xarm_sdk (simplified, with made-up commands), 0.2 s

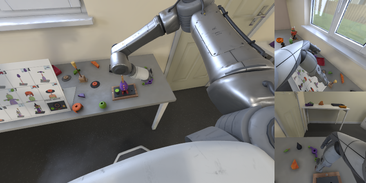R 557 -200 93, 46 -19 -87, -46 -89 -4, 25, tips 15 22 122, 17 79 123, 7 47 80, -11 44 71. L 601 351 473, 54 -45 -71, -61 -79 5, 104, tips 9 10 133, 25 -112 135, 6 -113 135, -11 -113 131. Base. Camera 126 -21 552, 57 -19 -80, -31 -95 0
right.set_servo_cartesian([556.9, -199.7, 93.0, -177.0, -29.8, -28.9])
right.set_gripper_position(206)
right.move_thumb(14.9, 21.7, 122.3)
right.move_index(16.8, 79.1, 123.3)
right.move_middle(6.6, 46.9, 79.9)
right.move_ring(-11.1, 43.6, 70.8)
left.set_servo_cartesian([601.0, 351.1, 473.0, 176.1, -44.8, -34.6])
left.set_gripper_position(850)
left.move_thumb(8.8, 9.9, 133.1)
left.move_index(24.9, -112.5, 134.8)
left.move_middle(6.5, -112.6, 135.3)
left.move_ring(-11.4, -113.2, 131.3)
base.move(0.0, 0.0, 0.0)

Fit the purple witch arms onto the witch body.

right.set_servo_cartesian([558.5, -209.7, 87.7, -177.3, -29.2, -38.6])
right.set_gripper_position(205)
right.move_thumb(14.8, 21.8, 122.3)
right.move_index(16.5, 78.5, 123.4)
right.move_middle(6.6, 46.7, 79.7)
right.move_ring(-11.1, 43.6, 70.6)
left.set_servo_cartesian([600.7, 351.5, 472.8, 176.1, -44.8, -34.6])
base.move(0.0, 0.1, 0.0)
